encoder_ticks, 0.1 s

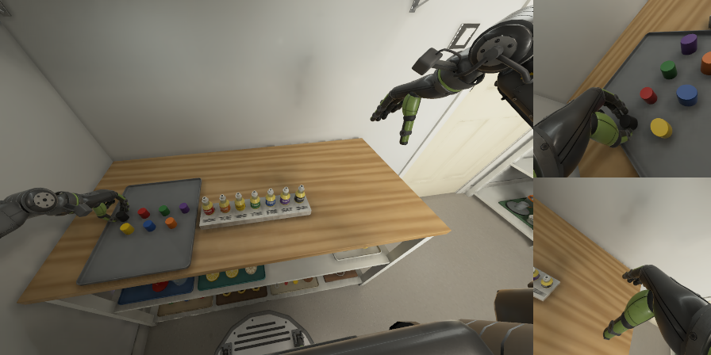R joints 99 75 -68 103 -98 87 -153, 468 -391 1120, 0 0 -100, 100 0 0, 96, tips 15 -12 123, 21 106 124, 4 106 125, -13 107 122, -28 104 102. L joints 74 71 -93 76 103 -35 -23, 531 454 818, 0 1 -100, -94 34 0, 27, tips 15 -25 125, 24 -68 126, 6 -66 125, -10 -40 66, -21 -40 59. Torso joints 388. Base. Camera 102 -12 1359, 69 -11 -71, -15 -99 0
3180,2906,1271,3225,938,3034,307,96,15,-12,123,21,106,124,4,106,125,-13,107,122,-28,104,102,2891,2851,984,2915,3223,1644,1785,27,15,-25,125,24,-68,126,6,-66,125,-10,-40,66,-21,-40,59,388,0,0,2048

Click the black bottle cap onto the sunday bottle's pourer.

3180,2906,1271,3225,938,3034,307,96,15,-12,123,21,106,124,4,106,125,-13,107,122,-28,104,102,2885,2847,985,2911,3225,1650,1782,9,15,-31,124,24,-63,125,6,-63,125,-10,-40,66,-21,-40,59,388,0,0,2048
